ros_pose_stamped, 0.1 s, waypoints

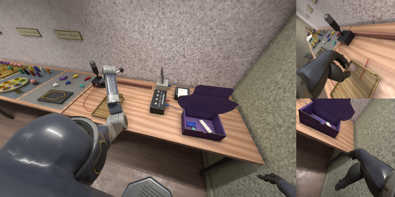R 324 -321 131, 0 0 -100, 100 0 0, 96, tips 15 -12 123, 21 106 124, 4 106 125, -13 107 122, -28 104 102. L 485 614 129, 0 2 -100, -22 -97 -1, 14, tips 15 -32 124, 24 -61 125, 6 -61 125, -10 -40 66, -21 -39 59. Base. Head 30 44. Camera 104 42 627, 62 36 -70, 50 -87 0
right_pose: {position: {x: 0.3237, y: -0.3212, z: 0.1308}, orientation: {x: -0.707, y: -0.707, z: 0.001, w: 0.001}}
right_gripper: {position: 0.0960}
right_thumb: {thumb_x: 0.0149, thumb_y: -0.0120, thumb_z: 0.1231}
right_index: {index_x: 0.0211, index_y: 0.1056, index_z: 0.1242}
right_middle: {middle_x: 0.0039, middle_y: 0.1063, middle_z: 0.1253}
right_ring: {ring_x: -0.0126, ring_y: 0.1067, ring_z: 0.1216}
right_little: {little_x: -0.0282, little_y: 0.1043, little_z: 0.1022}
left_pose: {position: {x: 0.4850, y: 0.6144, z: 0.1286}, orientation: {x: -0.994, y: 0.113, z: 0.003, w: 0.007}}
left_gripper: {position: 0.0136}
left_thumb: {thumb_x: 0.0150, thumb_y: -0.0324, thumb_z: 0.1244}
left_index: {index_x: 0.0239, index_y: -0.0609, index_z: 0.1252}
left_middle: {middle_x: 0.0064, middle_y: -0.0612, middle_z: 0.1255}
left_ring: {ring_x: -0.0100, ring_y: -0.0403, ring_z: 0.0658}
left_little: {little_x: -0.0211, little_y: -0.0392, little_z: 0.0595}
base: {forward: 0.0000, left: 0.0000, turn_left: 0.000}
head: {pan: 0.524, tilt: 0.772}

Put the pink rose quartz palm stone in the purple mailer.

right_pose: {position: {x: 0.3238, y: -0.3220, z: 0.1305}, orientation: {x: -0.707, y: -0.707, z: 0.000, w: 0.001}}
left_pose: {position: {x: 0.4836, y: 0.6367, z: 0.1286}, orientation: {x: -0.999, y: 0.043, z: 0.000, w: 0.010}}
left_gripper: {position: 0.0130}
left_thumb: {thumb_x: 0.0152, thumb_y: -0.0324, thumb_z: 0.1244}
left_index: {index_x: 0.0234, index_y: -0.0604, index_z: 0.1259}
left_middle: {middle_x: 0.0064, middle_y: -0.0613, middle_z: 0.1255}
left_ring: {ring_x: -0.0101, ring_y: -0.0404, ring_z: 0.0659}
left_little: {little_x: -0.0211, little_y: -0.0391, little_z: 0.0595}
base: {forward: -0.0001, left: -0.0001, turn_left: 0.000}
